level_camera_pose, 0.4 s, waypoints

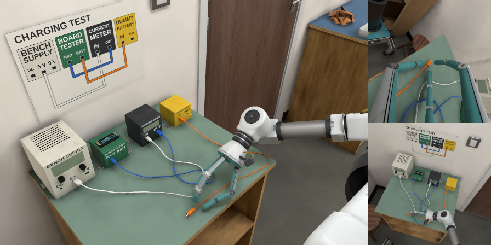R 37 760 562, -60 53 -60, -80 -43 43, 29, tips 0 -21 199, 18 10 199, -18 11 200. Camera 1593, -1 64 77, 100 1 0
R509690391440553440420457543029t500500500i500500500m500500500

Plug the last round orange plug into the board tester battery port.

R504695387440553440420457543024t500503500i498499501m501499500
